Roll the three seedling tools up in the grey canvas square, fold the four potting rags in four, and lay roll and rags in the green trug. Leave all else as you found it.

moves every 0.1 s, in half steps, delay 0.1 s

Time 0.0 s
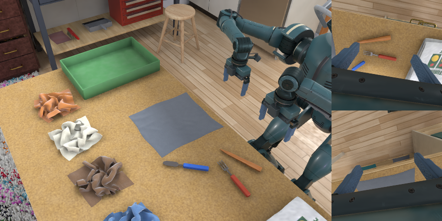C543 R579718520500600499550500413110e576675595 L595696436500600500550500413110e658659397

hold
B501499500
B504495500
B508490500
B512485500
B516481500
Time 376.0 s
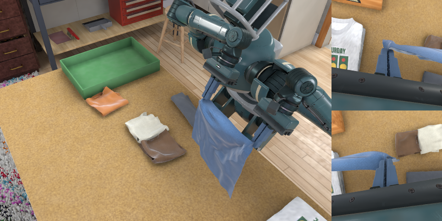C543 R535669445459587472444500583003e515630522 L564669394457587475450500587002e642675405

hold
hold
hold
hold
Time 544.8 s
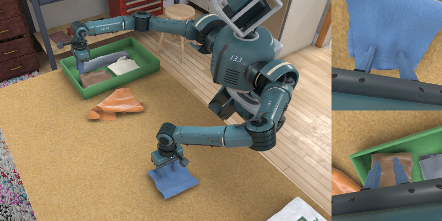C543 R398722555483598494450496586026e474677593 L501747428500600500413500450046e570669406

hold
L500504504
hold
L500504506
L504506512
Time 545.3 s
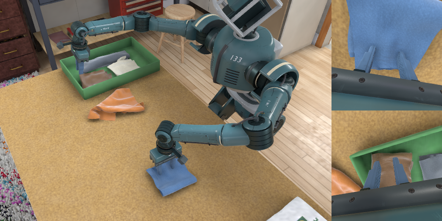C543 R398722555483598494450496586026e474677593 L501747429500600500413500450046e570669406

L509506518
L511506520
L513506520
L513506520
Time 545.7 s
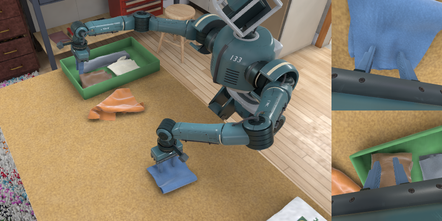C543 R398722555483598494450496586026e474677593 L502747432500600500413500450046e570668406

L513506520
L513506520
L513506520
hold
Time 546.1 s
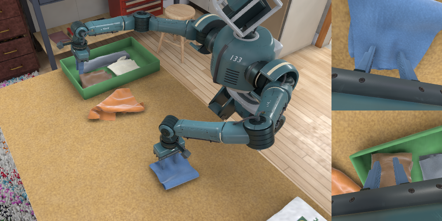C543 R398722555483598494450496586026e474677593 L505747436500600500413500450046e570668406

L506506506
hold
hold
L502506504
L496506512
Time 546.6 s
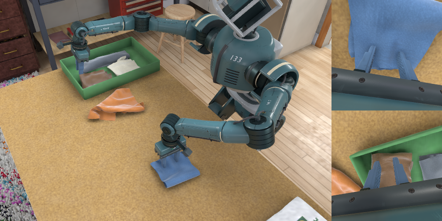C543 R398722555483598494450496586026e474677593 L505747437500600500413500450046e570668406

L489506522
L485506528
L483506528
L483506528
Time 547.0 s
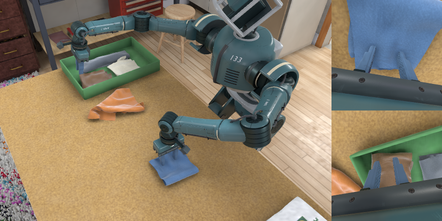C543 R398722555483598494450496586026e474677593 L503747441500600500413500450046e567668408

L483506526
L483506528
L483506528
L483506528
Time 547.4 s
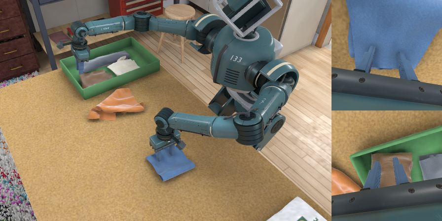C543 R398722555483598494450496586026e474677593 L500747446500600500413500450046e563668411

L483506526
L483506528
L483506528
L483506528
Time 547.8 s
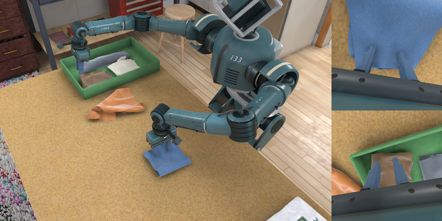C543 R398722555483598494450496586026e474677593 L496747452500600500413500450046e557669415

L485506526500500500500
L492506516
hold
hold
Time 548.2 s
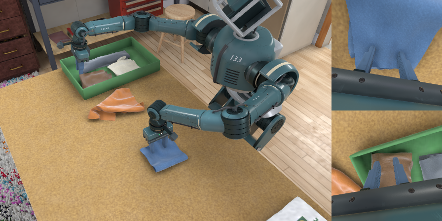C543 R398722555483598494450496586026e474677593 L494747456500600500413500450046e555669417

R506494496500496500500 L500490502
R514488490500492500500 L500476502
R518486487500492500500 L500468500
R521488483500490498500 L502466496500502500500
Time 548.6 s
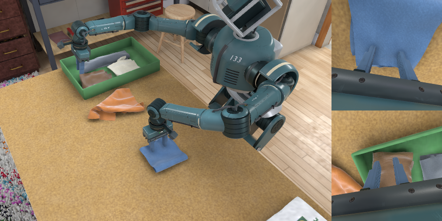C543 R400720553483598494447496585026e474676595 L494744456500600500413500450046e555667417

R525490477500484498500 L504470494498510500500
R527492473500480498500 L506472492496520500500
R531492471500478498500 L508472486496526500500e512476496
R533494465500476498500 L515474480496526498500e516480492
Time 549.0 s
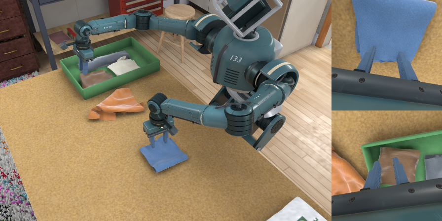C543 R405718549485599492438497579026e474676596 L494738455500600499410499457046e557664416

R535494459500476498500 L519474477496526498500e522486487
R537494455502476496500 L521476475496526500500e527488483
R541494451502476496500 L525476469496526500500e533484481
R544496447500476498500 L529476465496528500500e537488479
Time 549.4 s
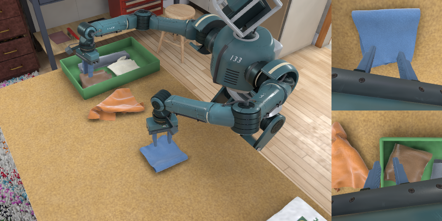C543 R413717540488599491425497566026e474676595 L498732450500600496403499476046e561660413

R546496443500476498500 L531478461496526498500
R550496439500478496500 L533478457496526498500
R552498433500478496500 L537480453498526500500
R554500430500476498500e493492470 L541482451498526500500
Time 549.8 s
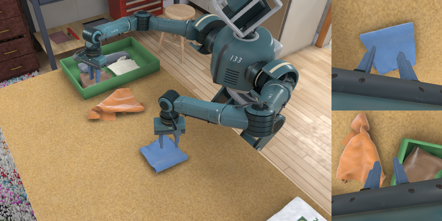C543 R424716526492599489414499550026e473676590 L506726440499600492400499499046e573658407

R558498426500476498500 L544484447496526498500
R554498430500478498500 L541486449496524498500
R533502455500486498500 L527492469498514500500
R512500484 L508498488498504500500
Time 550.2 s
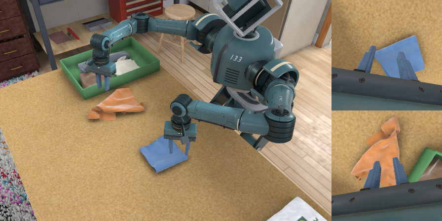C543 R436716511495599488406500535026e472675583 L515723429498600490401500517046e584658402

L500500500
hold
R504500494500498500516 L504500496500502500496
R525502469500490500500 L521498473498512502500
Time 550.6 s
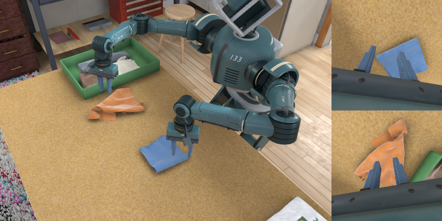C543 R437716510496599488406500534026e472675583 L515723429498599490402500518046e585658402

R548504441502480498500 L537496449498524502496
R560506428502474498500 L546496439498530502496
R560508428500472498500 L546494439496530504496
R556510434500474498500 L542494445494528504496
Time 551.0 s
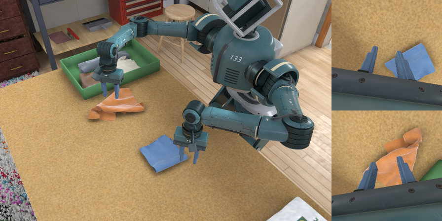C543 R447717498499599489402501519042e471675573 L523722418494599488406499535035e600661399

R554510434500474498500 L540496449494530502496
R552512433500474498500 L535498453496530502496
R552512435500474498500 L533498457496530504496
R550512437500474500500 L529496461496530504496
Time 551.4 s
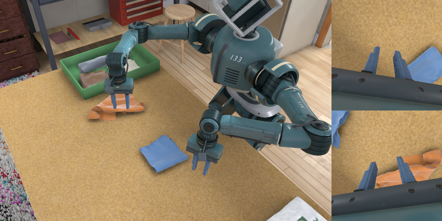C543 R459719483502599489400502499042e472676561 L532721407489599487416498555027e613666398

R548514439500474500500 L527498465496528502496
R546514439500474498500 L521498471494528502496
R544514441500474498500 L519498475494530504496
R544514441500474498500 L515498478496530504496
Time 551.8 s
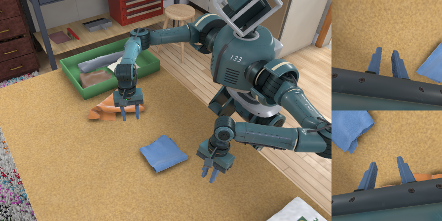C543 R468722472505599490402503482042e474677551 L537720400485598486428499570022e620668398

R542516443500476498500 L512500484496528504496
R540518445500478498500 L510500488496520502496
R536520447500482500500 L508500490498512502496
R536520447500486500500 L506502492498508502496
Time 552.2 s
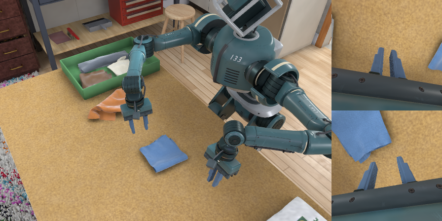C543 R478726458508599492407504462042e481679535 L540720396480597486444500583011e627671400

R535522449500486498500 L506502494498506504497
R531524451500484498500 L504502496500506504500
R527524455500486500500 L502502498500508502497
R519516473500492500500
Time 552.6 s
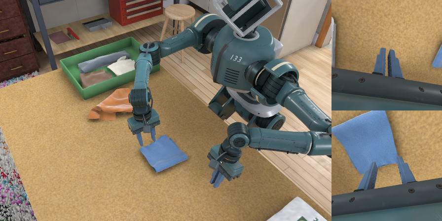C543 R486731447510599494412506452042e489681524 L541720395477596486449500586002e630673400

hold
hold
hold
R498520496504500504504
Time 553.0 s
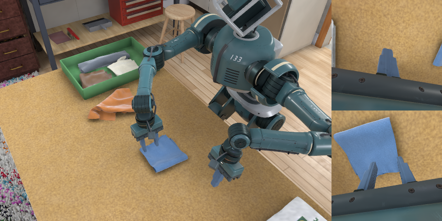C543 R487732445510599494413506450042e489681523 L541721395476596487450500587000e630673400

R496540492510498506500
R498546492512498506500
R498538496510500506500
R498530500506500504500
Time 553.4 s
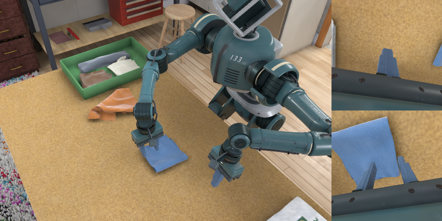C543 R487739443506600500414505450046e494683518 L541721395476596487450500587000e630673400

R498526500
R500520500
R500516500
R500512500
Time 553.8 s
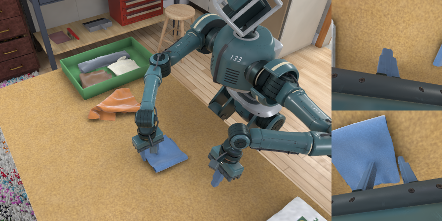C543 R486745443505600502414505450046e496686516 L541721395476596487450500587000e630673400

R500510500
R500508500
hold
R500502500
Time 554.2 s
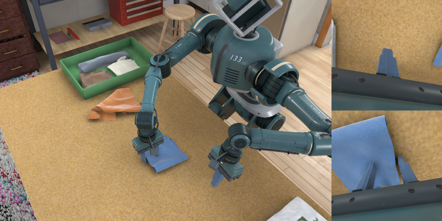C543 R486747443505600502414505450047e496687516 L541721395476596487450500587000e630673400

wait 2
R500502500500500500497
R502502500500500500496
hold
R502502502500500500497
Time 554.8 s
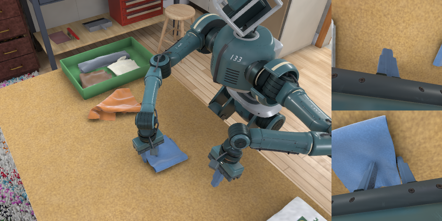C543 R487747443505600502414505450042e496687516 L541721395476596487450500587000e630673400

hold
R500502500500500500497
R502502500
R502502502500500500497
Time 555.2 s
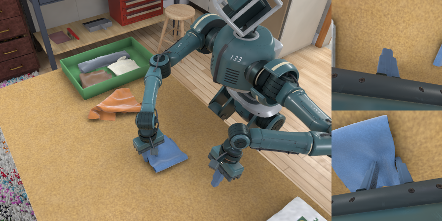C543 R487747444505600503414506450037e496687516 L541721395476596487450500587000e630673400

hold
R502502500500500502497
hold
R502502502500500500497
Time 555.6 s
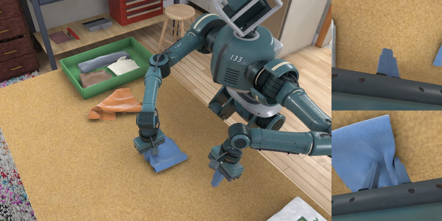C543 R488747444504600503414505450031e496687517 L541721395476596487450500587000e630673400

hold
R502504500500500500497
R502502500
R502502502500500500497
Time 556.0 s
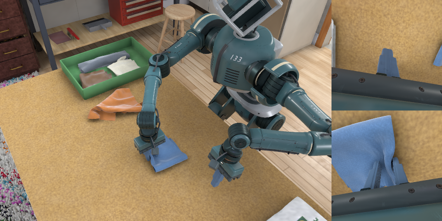C543 R488747444505600503414505450025e495687517 L541721395476596487450500587000e630673400

hold
R502504500500500500497
R502504502
R502504502500500500497
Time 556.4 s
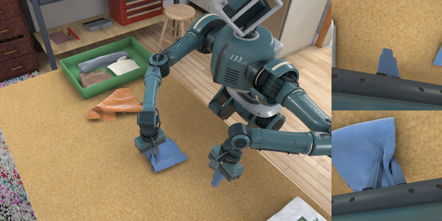C543 R488747444505600503414506450020e495687517 L541721395476596487450500587000e630673400

hold
R502504500500500500497
R504504502
R502504502500500500497
